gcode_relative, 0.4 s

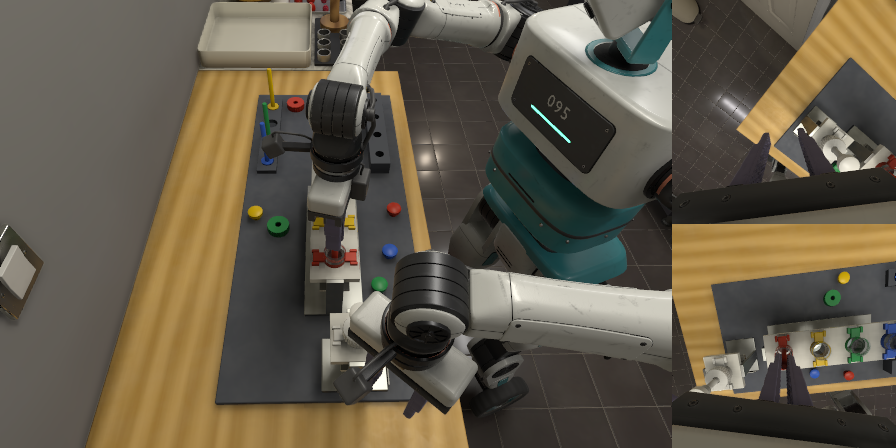R 532 14 197, 0 0 -100, -57 -82 0, 10. L 548 268 195, 0 0 -100, 47 -88 0, 50. Base. Camera 691 401 777, -23 -57 -79, -93 36 2

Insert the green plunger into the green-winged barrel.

T1 G91 G1 X-0.4 Y0.3 Z5.6 A0.0 B0.0 C0.0 S23.6
